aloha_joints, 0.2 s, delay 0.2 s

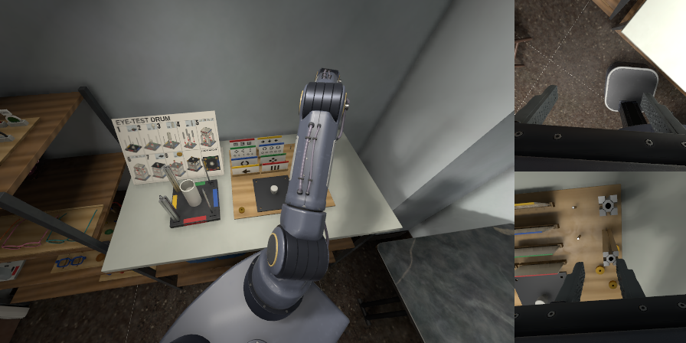R joints 42 39 -27 52 7 74 -28, 365 -687 1037, 0 1 -100, -56 -83 -1, 41. L joints 5 9 -1 90 -20 79 -2, 423 330 1174, 0 0 -100, 0 -100 0, 110. Torso joints 594. Base. Head -42 52. Camera 28 -52 1601, 46 -41 -79, -67 -74 0
[0.080, 0.165, -0.022, 1.573, -0.350, 1.379, -0.038, 1.00, 0.727, 0.674, -0.464, 0.911, 0.125, 1.300, -0.480, 0.37, 0.594, 0.000, 0.000, 0.000, -0.736, 0.907]

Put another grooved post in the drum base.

[0.079, 0.165, -0.021, 1.573, -0.351, 1.380, -0.037, 1.00, 0.769, 0.705, -0.457, 0.845, 0.138, 1.325, -0.504, 0.37, 0.594, 0.000, 0.000, 0.000, -0.736, 0.907]
